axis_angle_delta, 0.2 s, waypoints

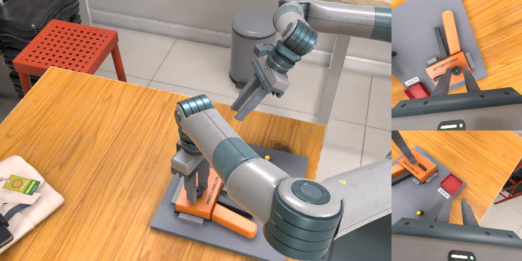R 543 107 104, 45 33 -83, 59 -81 0, 28. L 555 373 71, 0 0 -100, 22 97 0, 36. Camera 283 1009 1006, 27 -63 -72, -93 -38 -2

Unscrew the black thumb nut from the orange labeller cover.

right position: 0.0 0.0 0.0
left position: 0.0 0.0 0.0; rotation: -0.01 -0.66 -0.75 0.7; gripper: 1.6
